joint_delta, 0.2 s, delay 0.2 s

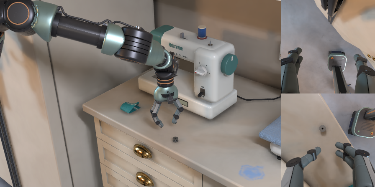R joints -30 72 78 78 -63 -117, 271 -637 56, -11 0 -99, -23 97 2, 36, tips 0 -27 145, 12 26 146, -12 26 146. L joints 51 0 49 0 -99 90, 656 237 174, 0 0 -100, 0 -100 0, 126, tips 0 75 145, 12 -74 147, -12 -74 147. Torso joints 925. Camera -1183 -598 1015, 87 3 -50, 0 -100 -7

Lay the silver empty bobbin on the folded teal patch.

R384559468608580473501t500500500i500500500m500500500 L500500499500501500500
